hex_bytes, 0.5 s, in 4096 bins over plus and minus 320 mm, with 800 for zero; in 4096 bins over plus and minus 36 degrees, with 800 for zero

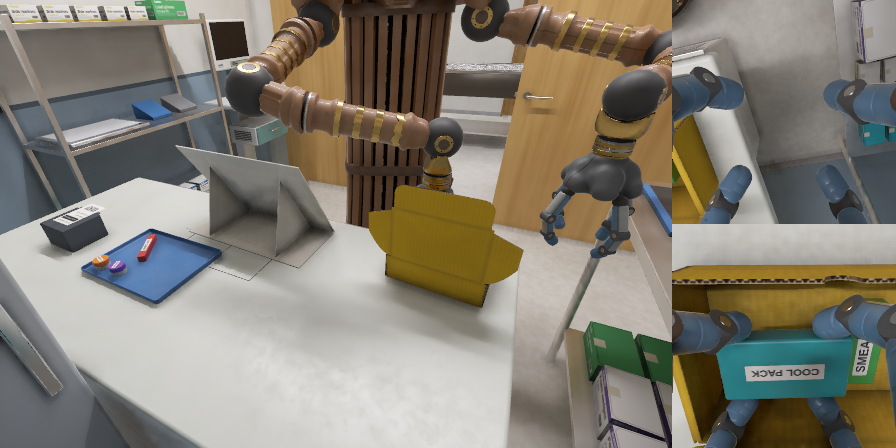R 206 492 669, 0 100 0, 23 0 -97, 73, tips 0 -47 178, 46 -3 177, -3 46 177, -48 3 178. L 499 410 600, 0 100 0, 99 0 10, 89, tips 0 54 179, 55 0 179, 0 -54 179, -55 0 179. Base. Camera 549, -2 52 86, 100 4 0

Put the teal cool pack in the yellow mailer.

7F580B8D4800800800B3E8008008008008008008008008008008008008008008008008008008B2800800800800800800800800800800800800800800800
